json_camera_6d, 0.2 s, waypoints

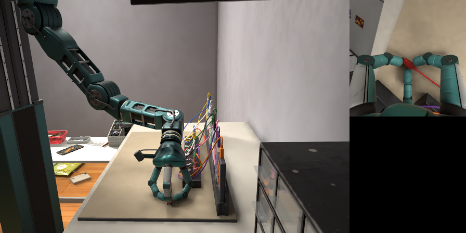R -15 230 734, -2 98 -19, 10 19 98, 25, tips 0 -21 136, 18 10 136, -18 11 136. Base. Camera 436, -3 -96 -27
{"arm": {"position": [-0.015, 0.230, 0.734], "rotation": [-0.995, 0.003, 0.099, 0.098, 0.192, 0.976], "gripper": 0.025, "thumb": [0.000, -0.021, 0.136], "index": [0.018, 0.010, 0.136], "middle": [-0.018, 0.011, 0.136]}, "base": [0.000, 0.000, 0.000]}

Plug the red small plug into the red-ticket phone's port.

{"arm": {"position": [-0.015, 0.232, 0.735], "rotation": [-0.995, 0.003, 0.100, 0.099, 0.191, 0.977], "gripper": 0.012, "thumb": [0.000, -0.016, 0.136], "index": [0.010, 0.006, 0.136], "middle": [-0.010, 0.006, 0.136]}, "base": [0.000, 0.000, 0.000]}
